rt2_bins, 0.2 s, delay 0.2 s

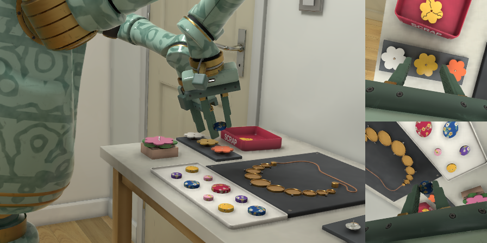R 441 -128 123, 31 9 -95, -86 46 -24, 27. L 530 79 50, 35 1 -94, 1 -100 0, 60. Base. Camera -142 -1110 386, 44 87 -23, 90 -44 4

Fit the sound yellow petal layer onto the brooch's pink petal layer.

0 128 128 128 128 128 128 207 129 128 124 128 128 130 117 128 128 128
